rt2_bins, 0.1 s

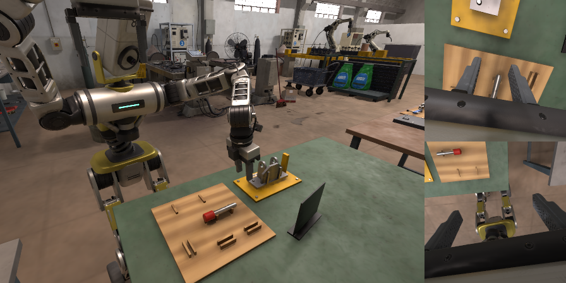R 391 -98 491, 0 0 -100, 0 -100 0, 110. L 499 219 129, 2 18 -98, 99 -14 -1, 44. Base. Camera 891 -241 534, -70 57 -44, 63 78 2

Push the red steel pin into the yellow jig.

0 128 128 128 128 128 128 0 128 113 123 132 127 128 154 128 128 128
